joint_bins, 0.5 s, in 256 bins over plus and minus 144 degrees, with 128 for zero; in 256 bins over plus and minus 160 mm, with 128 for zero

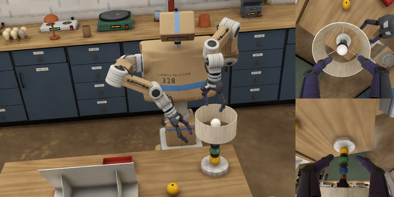R joints 108 15 -117 114 -34 -12 29, 380 5 174, 23 51 -83, -91 41 0, 56, tips 0 -37 146, 0 36 146. L joints 148 -6 -143 77 -42 66 -144, 432 123 378, 0 0 -100, -76 -65 0, 67, tips 0 43 147, 0 -41 147. Torso joints 493. Base. Camera 1934 -184 1328, -86 0 -51, 4 100 -7

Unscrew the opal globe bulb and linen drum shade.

128 128 128 128 128 128 128 114 128 128 128 128 128 128 122 131 131 132 126 118 128 116 128 124 128 128 132 128 127 128 128 128
